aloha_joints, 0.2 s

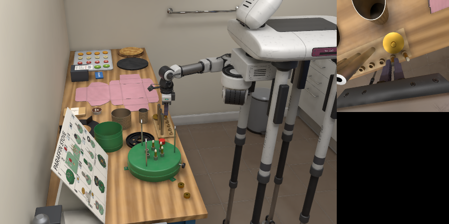R joints 110 90 -91 128 -91 90 -154, 503 -276 834, 0 -1 -100, -14 -99 1, 9. Torso joints 582. Base. Camera 802 1393 1768, -16 -86 -48, -98 18 1
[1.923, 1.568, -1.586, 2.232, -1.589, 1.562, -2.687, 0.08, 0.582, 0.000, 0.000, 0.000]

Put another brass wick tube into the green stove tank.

[1.923, 1.572, -1.578, 2.232, -1.580, 1.566, -2.687, 0.00, 0.582, 0.000, 0.000, 0.000]
